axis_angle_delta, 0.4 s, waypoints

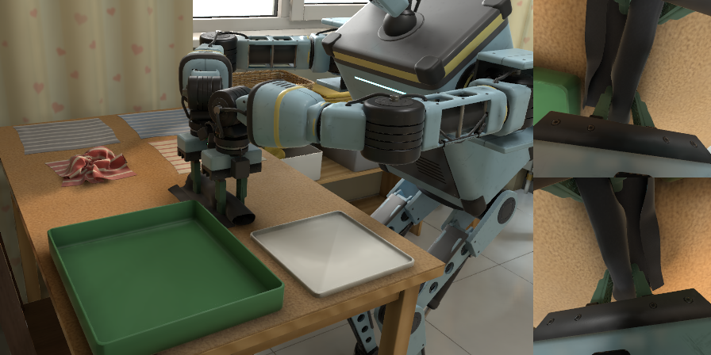R 557 -114 18, 0 1 -100, 100 -1 0, 32. L 557 1 21, 1 2 -100, -100 1 -1, 32. Base. Camera 1028 847 506, -50 -77 -40, -85 53 5

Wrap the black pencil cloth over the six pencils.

right position: 0.0 0.0 0.1; gripper: 3.1
left position: 0.0 0.0 -0.1; gripper: 3.1
